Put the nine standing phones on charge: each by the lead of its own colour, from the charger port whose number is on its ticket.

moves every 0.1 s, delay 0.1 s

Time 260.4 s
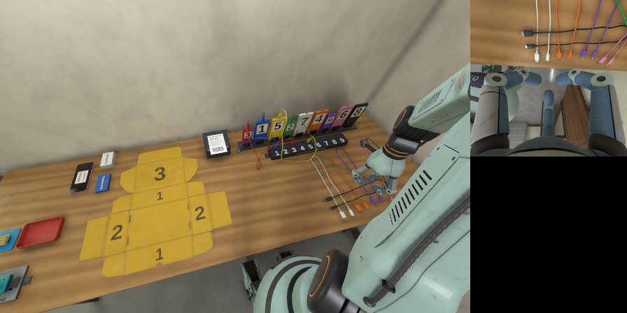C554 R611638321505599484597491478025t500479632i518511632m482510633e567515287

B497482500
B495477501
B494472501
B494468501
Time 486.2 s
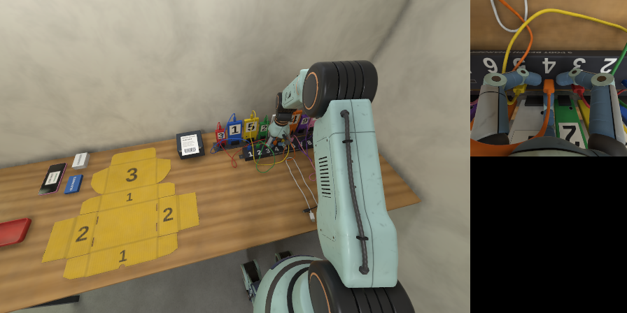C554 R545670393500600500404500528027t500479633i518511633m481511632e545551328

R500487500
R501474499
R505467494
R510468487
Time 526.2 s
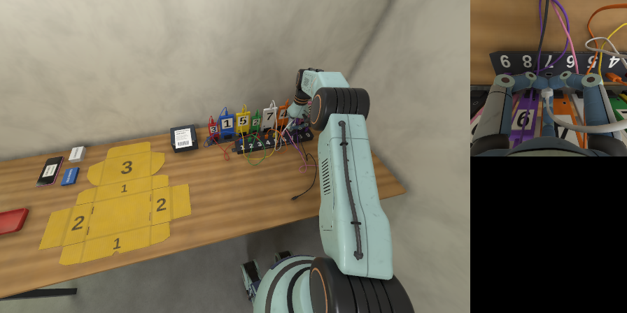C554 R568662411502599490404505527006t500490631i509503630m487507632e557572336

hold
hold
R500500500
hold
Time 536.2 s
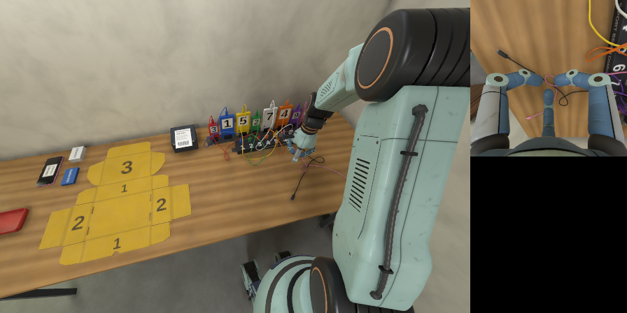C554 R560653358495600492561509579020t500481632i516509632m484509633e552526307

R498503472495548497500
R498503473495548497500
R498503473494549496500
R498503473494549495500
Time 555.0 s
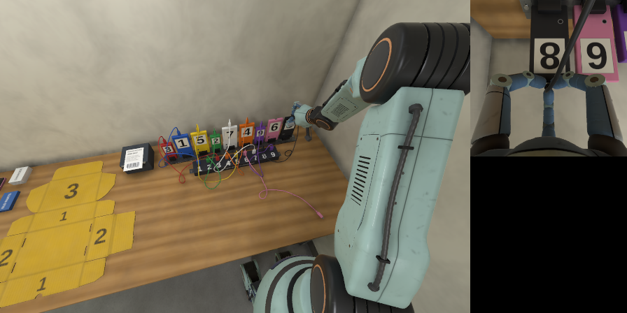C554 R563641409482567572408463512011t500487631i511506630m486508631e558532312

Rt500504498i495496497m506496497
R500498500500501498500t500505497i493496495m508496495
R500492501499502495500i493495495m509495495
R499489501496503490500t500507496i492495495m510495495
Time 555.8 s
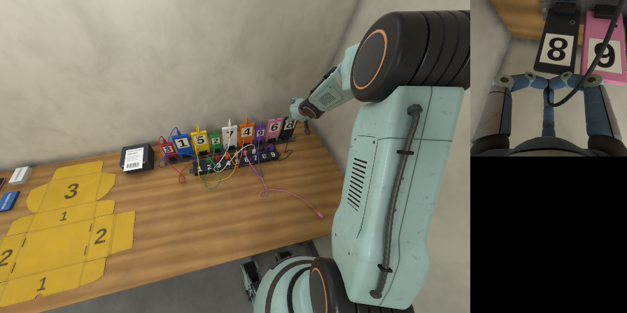C554 R563636410515580558404498528006t500490630i509505630m489507632e549528309

R498493503475509486500t500508495i490493492
R499494504472508496500i489493491m512493491
R499496504471505505500t500508494
R499496504472502512500
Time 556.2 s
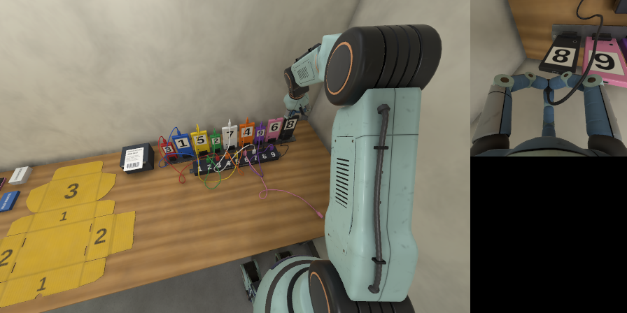C554 R563634410524594525407515534006t500490630i509505630m489507632e546536318

R500495503476500516500t500510494i487493490m515491488
R501496503481497518500
R502498502489497513500
hold
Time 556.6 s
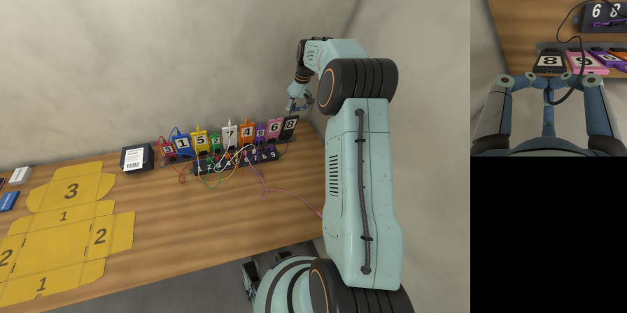C554 R562632411502600498404503528006t500490631i509505630m489507632e553552328

R501500499499500501500t500508496i490494493m512493491
Rt500507496i491495494m511493492
hold
Ri490494493
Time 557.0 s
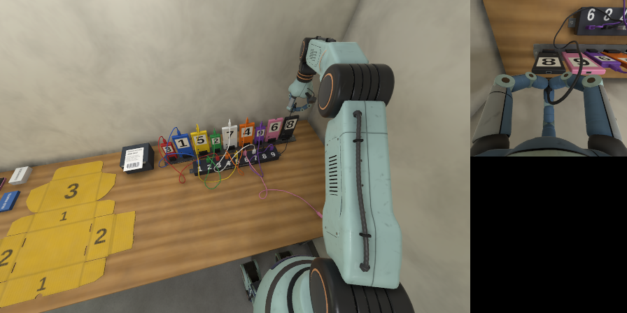C554 R563632411501600497404502528005t500490631i508505631m489507632e553553328

R500500500
hold
R500501499
R501505496499500500500
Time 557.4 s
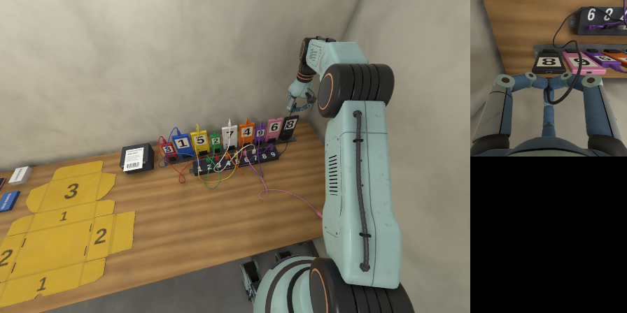C554 R563633410501600496404502528005t500490631i508505631m489507633e553552328

R501509494497499500500
R501509496
R500507500
R500505501
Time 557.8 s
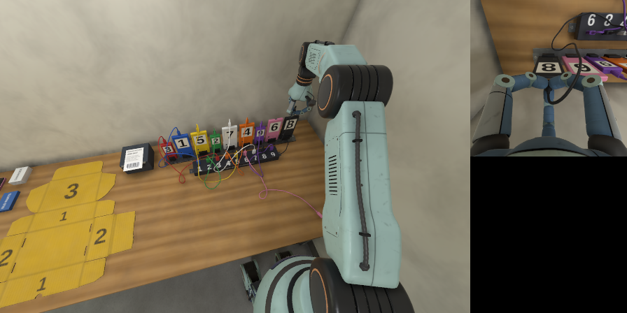C554 R563636409501600494404503527005t500490631i508505631m489507633e554554329

R499505500
R500507499
R500508500t500509495i489494492m513492490
R500508500t500510494i487493490m515491489
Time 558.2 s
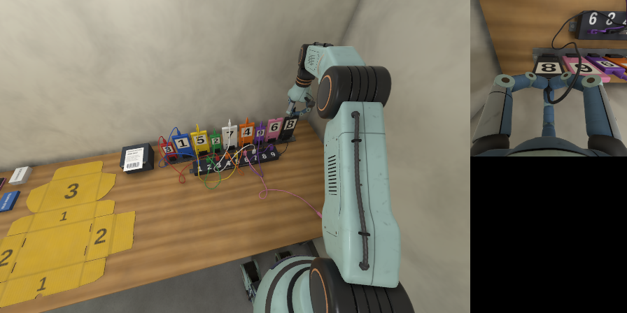C554 R563637409501600495404503527005t500490631i508505631m489507632e554554330

Rt500511493i486492489m516490488
hold
hold
hold
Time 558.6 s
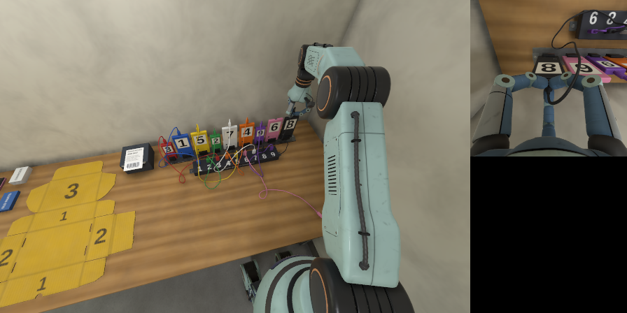C554 R563637410501600495404503527005t500490631i508505631m489507632e554554330

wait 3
R500503500t500513491i484490486m518489485
R500501500499499499500t500517487i479488479m523486478
R500503500t500517486i478487478m524486477
R500505500
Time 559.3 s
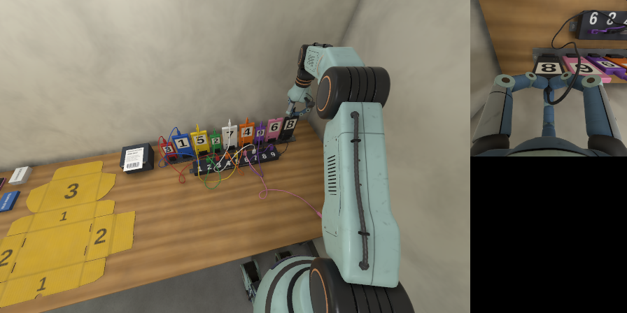C554 R563637409502600494404504527005t500490631i508505631m489507632e553554330

R500508500t500518486
R501510500
R501511500
hold
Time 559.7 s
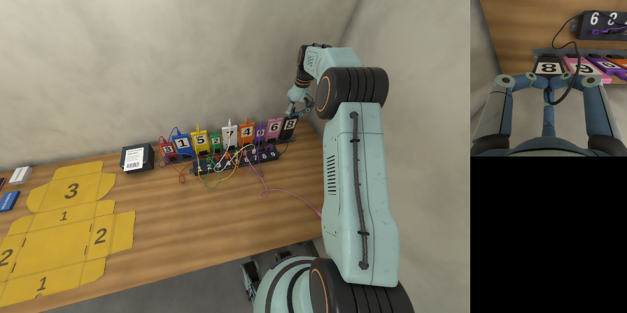C554 R563638410502600495404504526005t500490631i508505631m489507632e554555330

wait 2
Rt500518485i476486476m525485475
R500508500t500519484m526484474
Ri476486475
R500509500
R501510500
R501512500
R500514500
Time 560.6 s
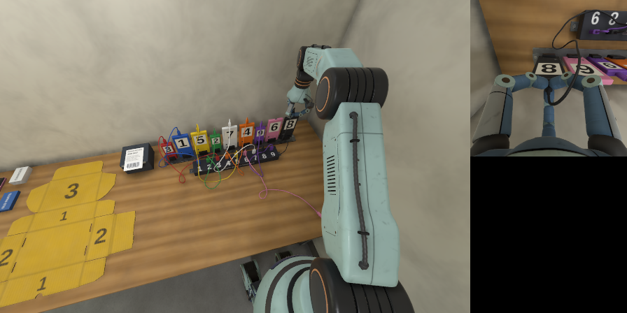C554 R563639410502600495404503526006t500491631i509505631m489507632e554555330

R500517500
hold
hold
hold
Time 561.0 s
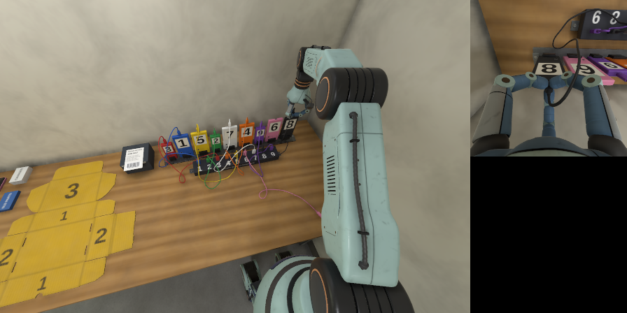C554 R563639410502600495404503527006t500490631i509505631m489507631e553555331

R501510500
R501505500t500519486i476486476m525485477
R501503500t500513490i482490483m519488484
Rt500501497i495498494m506496495
R500503500t500492501i506504500m496502501
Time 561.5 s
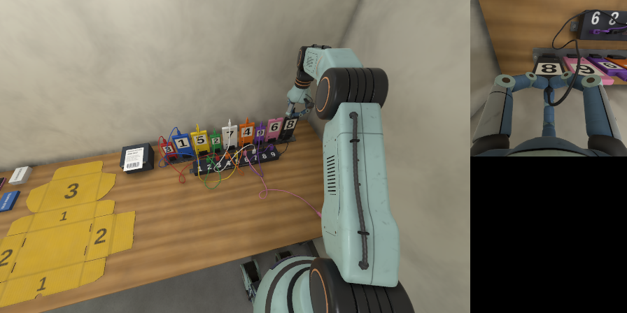C554 R563639410502600494404504526005t500490632i509505632m489507631e554555330

R501502500t500490501i508505501m494503502
R501499500t500490503i509506503m493503503
R500496500t500496501i505503502
R500489500i501501500m499500500
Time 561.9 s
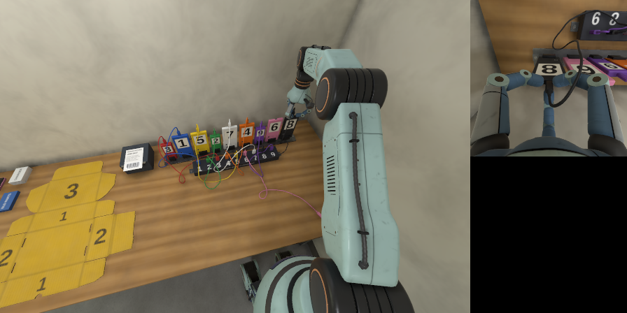C554 R563638410502600494404504527023t500480633i517510633m483509633e553555330

R500482500t500501500
R500473499t500501500
R500466496
R499464486
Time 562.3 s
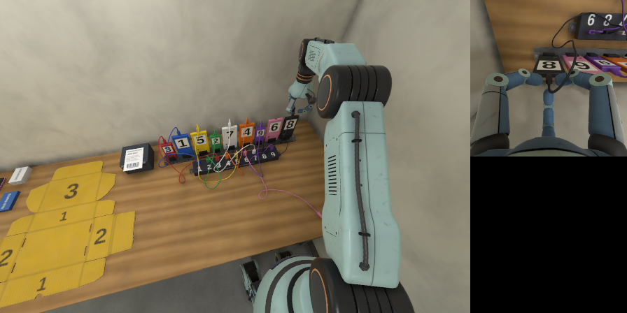C554 R563627409502600494404504527022t500481633i516510632m484509633e553551328

R498468472499500500500i500499500
R498474458499504500500
R500484449499511498500
R503498447498523495500
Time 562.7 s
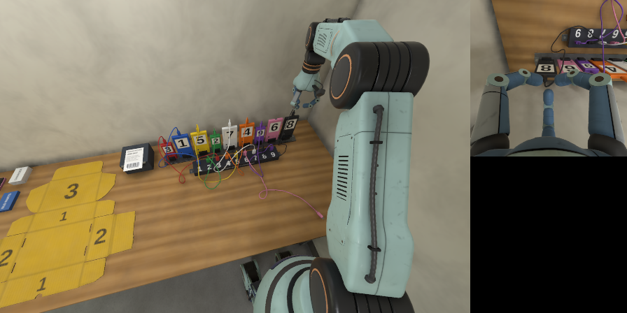C554 R563617395502600494405504531021t500481633i516509632m484509633e551532314

R506510449498534493500
R509518453498540491500
R510522456499541490500
R510523458500542490500
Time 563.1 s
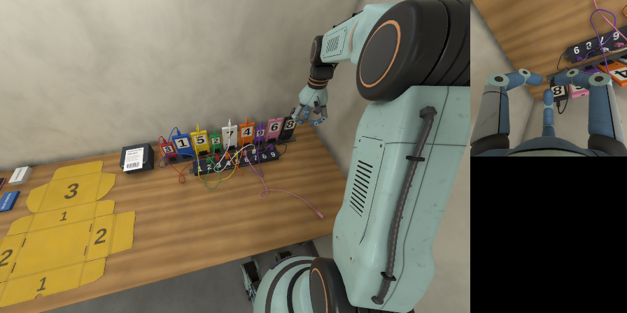C554 R566622374509599489433514573021t500481633i516509632m484509633e550522302

R510522458501542490500
R511523457502541489500
R511523457503541489500
R510522457503541490500
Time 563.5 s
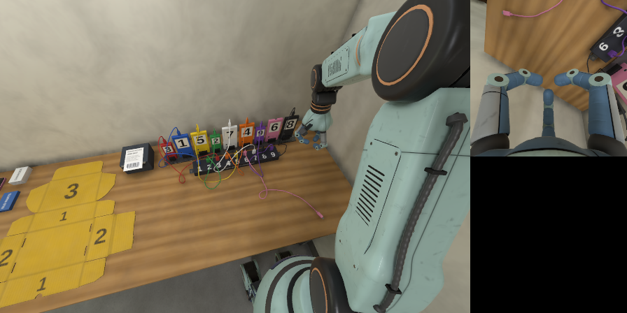C554 R571633353517597484498516599021t500481633i516509632m484509633e550518296

R510522456504541490500
R510522458504540489500
R511523457504541489500
R511523457505541489500
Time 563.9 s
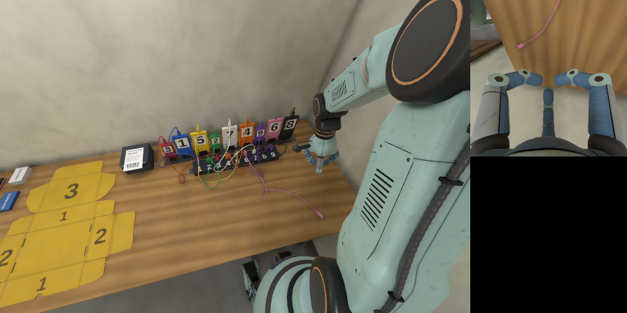C554 R576643334520596479557506582021t500481633i516509632m484509633e551516294

R510523457505541489500
R510522458505541489500
R510524459505541490500
R509530466504534491500
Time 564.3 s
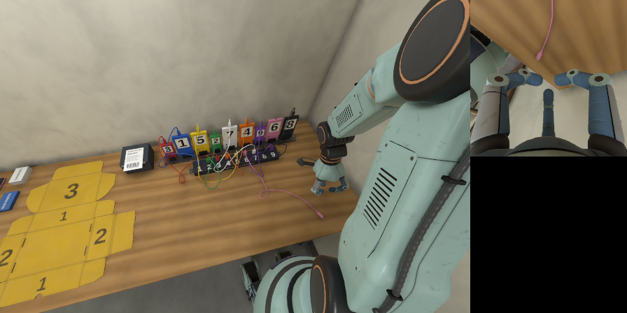C554 R580653315520594474593489534021t500481633i516509632m484509633e554517295

R507537475502525493500
R503538487501513497500
R500532496501504499500
R500519499
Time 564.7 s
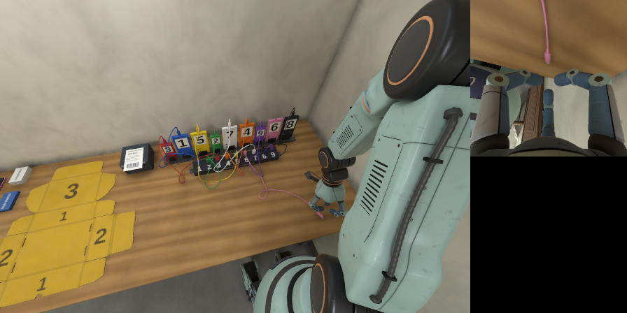C554 R582669308519594471598483511021t500481633i516509632m484509633e559527307

hold
hold
hold
R499509500499500499500
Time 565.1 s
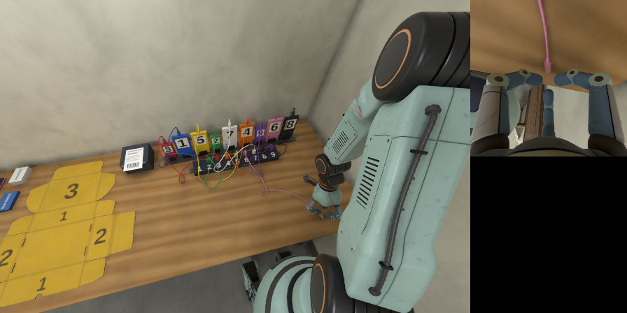C554 R582670308520594472598483511021t500481633i516509632m484509633e559528308

R499517499498499499500
R499517499498499499500
R500514499
R500512499
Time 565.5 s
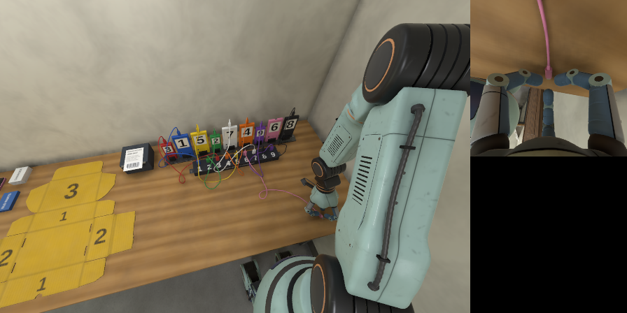C554 R582676308521593470598482512021t500481633i516509632m484509633e560534314

R500510500t500505500i496498500m504498500
R500506501
R500503501t500505500i496498500m504498500
Rt500501499i498499499m503499498
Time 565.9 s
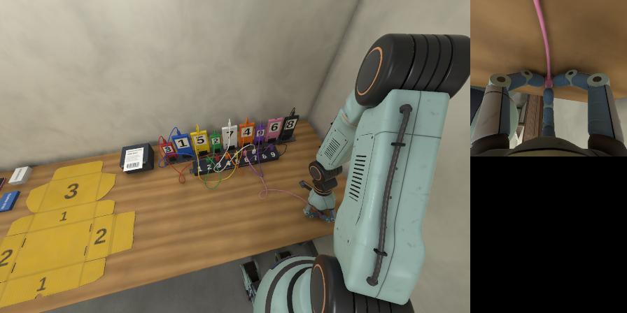C554 R582680308521593470598482512014t500486632i513508632m486508633e560536316

Rt500502498i496497497m505497497
hold
Rt500503499i496496498
Rt500503499i496496498m501499501
